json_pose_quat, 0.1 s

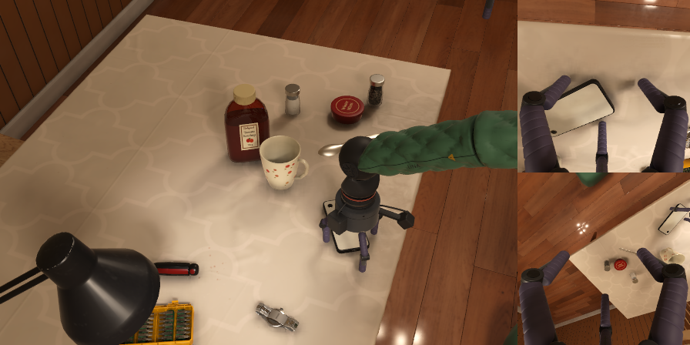R 553 -189 382, 0 0 -100, 0 100 0, 102. L 689 172 7, -3 4 -100, -51 86 5, 102. Camera 566 884 973, 29 -63 -72, -93 -37 -5
{"right": {"position": [0.553, -0.189, 0.382], "rotation": [0.001, 0.000, -1.000, 0.000], "gripper": 0.102}, "left": {"position": [0.689, 0.172, 0.007], "rotation": [0.011, 0.265, -0.964, -0.025], "gripper": 0.102}}

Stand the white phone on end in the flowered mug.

{"right": {"rotation": [0.000, 0.000, -1.000, 0.000]}, "left": {"rotation": [0.011, 0.261, -0.965, -0.025], "gripper": 0.067}}
